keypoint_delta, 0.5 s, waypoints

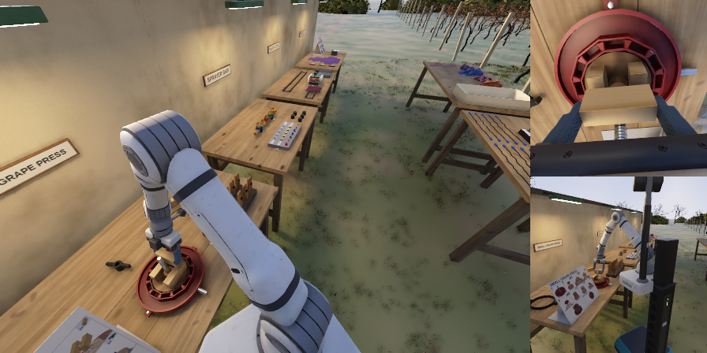R -358 705 351, -10 97 -24, 92 0 -38, 87. Base. Camera 844, 0 67 75, 100 0 0

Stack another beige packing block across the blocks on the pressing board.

R500515501509500497491500504 B500500500
